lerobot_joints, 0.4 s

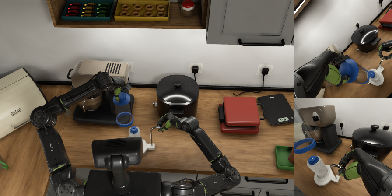R joints 45 44 -38 106 -111 60 -132, 521 -111 173, -9 64 -77, 99 14 1, 10, tips 15 34 124, 23 59 125, 7 59 125, -10 40 67, -21 39 60. L joints 121 30 -90 89 89 -81 49, 529 79 400, 0 0 -100, -98 22 0, 39, tips 15 -20 124, 24 -75 125, 6 -72 125, -10 -42 56, -22 -42 51. Torso joints 468. Camera -603 -194 1637, 67 9 -74, 8 -100 -4
{"right_j1.pos": 45.0, "right_j2.pos": 44.3, "right_j3.pos": -38.2, "right_j4.pos": 106.4, "right_j5.pos": -111.3, "right_j6.pos": 60.2, "right_j7.pos": -132.3, "right_grip.pos": 10, "right_thumb_x.pos": 15.2, "right_thumb_y.pos": 34.2, "right_thumb_z.pos": 124.4, "right_index_x.pos": 23.3, "right_index_y.pos": 59.2, "right_index_z.pos": 125.1, "right_middle_x.pos": 6.5, "right_middle_y.pos": 59.2, "right_middle_z.pos": 124.8, "right_ring_x.pos": -9.8, "right_ring_y.pos": 40.2, "right_ring_z.pos": 66.6, "right_little_x.pos": -21.5, "right_little_y.pos": 39.2, "right_little_z.pos": 60.1, "left_j1.pos": 120.6, "left_j2.pos": 29.7, "left_j3.pos": -89.6, "left_j4.pos": 89.5, "left_j5.pos": 88.7, "left_j6.pos": -81.0, "left_j7.pos": 49.3, "left_grip.pos": 40, "left_thumb_x.pos": 15.2, "left_thumb_y.pos": -19.6, "left_thumb_z.pos": 124.4, "left_index_x.pos": 24.0, "left_index_y.pos": -75.0, "left_index_z.pos": 125.3, "left_middle_x.pos": 5.7, "left_middle_y.pos": -71.6, "left_middle_z.pos": 124.9, "left_ring_x.pos": -10.1, "left_ring_y.pos": -42.2, "left_ring_z.pos": 56.1, "left_little_x.pos": -21.9, "left_little_y.pos": -41.9, "left_little_z.pos": 51.0, "t1.pos": 467.6}

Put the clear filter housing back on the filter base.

{"right_j1.pos": 45.1, "right_j2.pos": 44.3, "right_j3.pos": -38.2, "right_j4.pos": 106.5, "right_j5.pos": -111.3, "right_j6.pos": 60.3, "right_j7.pos": -132.3, "right_grip.pos": 10, "right_thumb_x.pos": 15.3, "right_thumb_y.pos": 34.8, "right_thumb_z.pos": 124.3, "right_index_x.pos": 23.4, "right_index_y.pos": 59.4, "right_index_z.pos": 125.1, "right_middle_x.pos": 6.5, "right_middle_y.pos": 59.3, "right_middle_z.pos": 124.8, "right_ring_x.pos": -9.8, "right_ring_y.pos": 40.2, "right_ring_z.pos": 66.7, "right_little_x.pos": -21.3, "right_little_y.pos": 39.2, "right_little_z.pos": 60.2, "left_j1.pos": 122.4, "left_j2.pos": 21.9, "left_j3.pos": -92.2, "left_j4.pos": 93.0, "left_j5.pos": 86.3, "left_j6.pos": -84.2, "left_j7.pos": 67.9, "left_grip.pos": 25, "left_thumb_x.pos": 17.3, "left_thumb_y.pos": -48.8, "left_thumb_z.pos": 116.3, "left_index_x.pos": 22.0, "left_index_y.pos": -58.1, "left_index_z.pos": 121.4, "left_middle_x.pos": 6.1, "left_middle_y.pos": -57.7, "left_middle_z.pos": 120.7, "left_ring_x.pos": -10.6, "left_ring_y.pos": -41.6, "left_ring_z.pos": 56.6, "left_little_x.pos": -21.4, "left_little_y.pos": -41.2, "left_little_z.pos": 51.2, "t1.pos": 467.0}
